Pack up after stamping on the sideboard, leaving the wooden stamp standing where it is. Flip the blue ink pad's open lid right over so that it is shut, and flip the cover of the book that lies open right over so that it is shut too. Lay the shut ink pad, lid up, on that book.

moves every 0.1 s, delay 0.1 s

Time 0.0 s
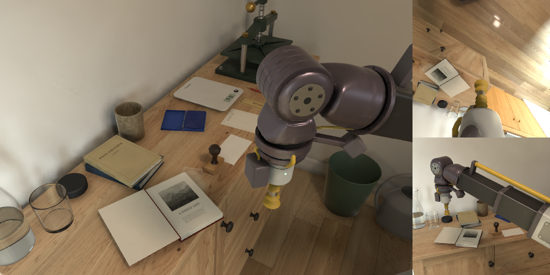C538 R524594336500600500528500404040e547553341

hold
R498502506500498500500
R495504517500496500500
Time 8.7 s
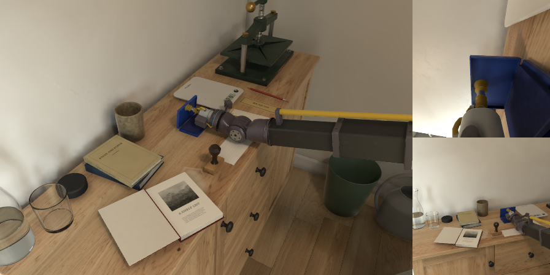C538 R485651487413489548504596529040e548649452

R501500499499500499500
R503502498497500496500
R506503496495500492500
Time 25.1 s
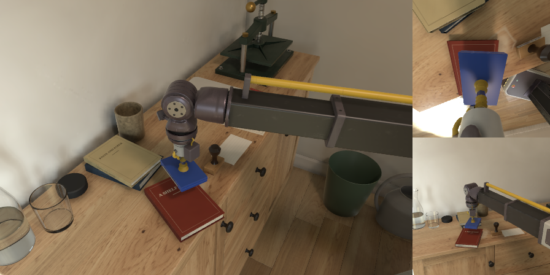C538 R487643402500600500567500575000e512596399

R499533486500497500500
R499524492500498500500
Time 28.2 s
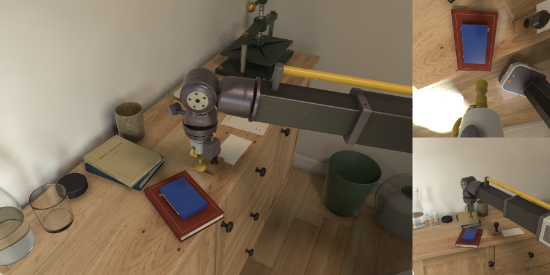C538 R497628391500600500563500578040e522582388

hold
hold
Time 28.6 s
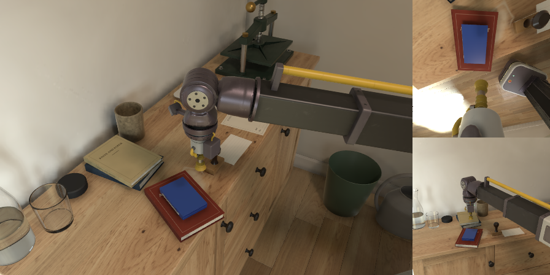C538 R497628391500600500563500578040e522582388

done
